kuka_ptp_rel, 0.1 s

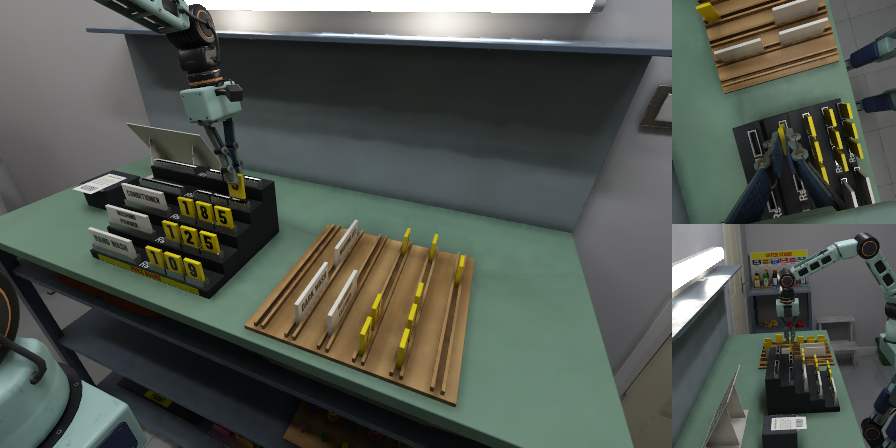R joints -31 29 -25 87 3 68 98, 541 77 200, -1 -16 -99, -100 1 1, 7. Torso joints 372. Base. Camera -7 -391 505, 78 32 -53, 39 -92 1

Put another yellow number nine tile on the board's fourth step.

PTP_REL {A1 0.01, A2 0.16, A3 0.04, A4 0.21, A5 0.05, A6 -0.36, A7 0.02}
GRIP(0.0)
